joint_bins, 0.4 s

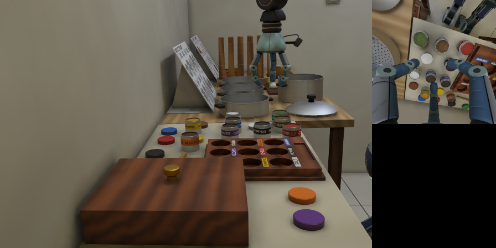R joints 27 0 122 7 48 -114, 313 -158 166, 1 1 -100, 13 99 1, 64, tips 0 -42 146, 34 19 146, -34 19 146. Torso joints 193. Base. Camera 299 1046 367, 23 -93 -27, -97 -23 -6

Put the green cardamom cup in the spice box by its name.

153 147 137 135 103 102 122 128 128 128 128 128 128 128 128 128 128 128 128 128
